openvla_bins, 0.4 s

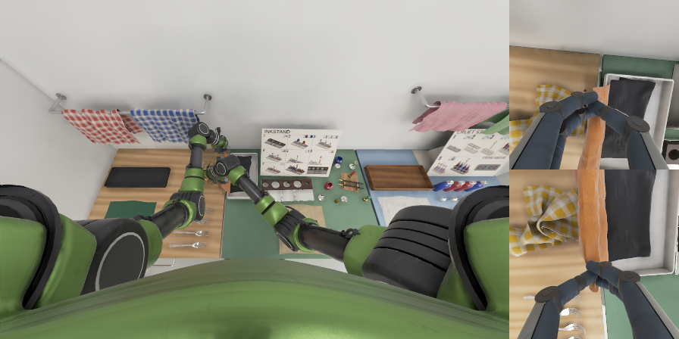R -181 58 894, -2 34 94, 100 1 1, 0, tips 0 -4 141, 12 -2 145, -12 7 143. L -183 -110 980, -2 25 97, 100 1 1, 0, tips 0 0 141, 12 -3 143, -12 -1 145. Base. Head 0 63. Camera 959, 0 -46 -89

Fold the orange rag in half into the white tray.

129 129 128 128 128 128 0 128 128 128 128 128 128 128 128 128 129 128 128 128 128 128 0 128 128 128 128 128 128 128 128 128 128 128 128 128 128
